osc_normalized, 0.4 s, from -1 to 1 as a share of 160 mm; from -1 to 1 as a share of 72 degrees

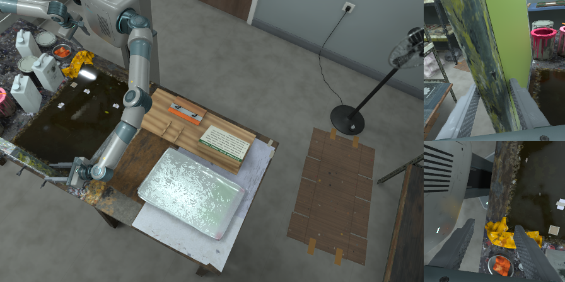R 238 -15 289, -34 -6 -94, 93 16 -34, 65. L 836 394 221, 48 -81 -34, -86 -51 1, 50. Base. Camera 907 1150 1579, -42 -20 -88, -59 80 11

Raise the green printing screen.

[-0.003, 0.000, 0.001, 0.000, 0.000, 0.000, -0.01, 0.059, 0.007, -0.028, -0.004, 0.041, 0.018, -0.17, 0.000, 0.000, 0.000]
